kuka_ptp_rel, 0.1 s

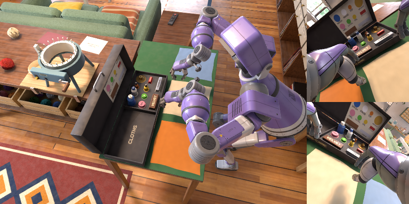R joints 135 46 -90 139 -118 92 -82, 452 -90 102, -1 5 -100, 100 -8 -1, 27, tips 15 26 124, 24 68 125, 7 68 125, -10 40 66. L joints -34 132 77 136 64 -76 90, 465 90 101, -1 -5 -100, -100 8 1, 62, tips 15 -9 125, 21 -85 126, 4 -86 125, -12 -86 122. Torso joints 270. Base. Camera 411 719 1096, 13 -53 -84, -98 -18 -4

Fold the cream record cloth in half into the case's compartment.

R: PTP_REL {A1 -0.21, A2 0.00, A3 -0.16, A4 -0.60, A5 -0.16, A6 -0.37, A7 -0.47}
R: GRIP(27.4)
L: PTP_REL {A1 -0.24, A2 0.15, A3 -0.14, A4 -0.64, A5 -0.05, A6 0.31, A7 -0.39}
L: GRIP(62.6)
SET_base({forward -19.6, left -3.7, turn_left 0.00})
